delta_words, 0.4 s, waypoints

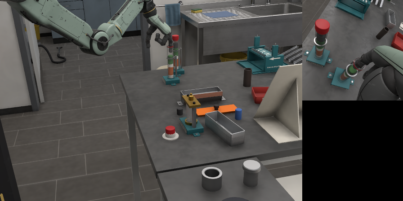R 4 461 1666, -28 95 11, 96 28 -4, 52, tips 20 16 148, 28 127 148, 7 48 77, -14 45 71. Base. Camera 647, -2 41 91, 100 5 0

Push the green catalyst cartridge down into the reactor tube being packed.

R left 1 up 45 near 4 tipaway 4 tipright 3 open 1t500499500i499503499m500500500r500500500 B500500500
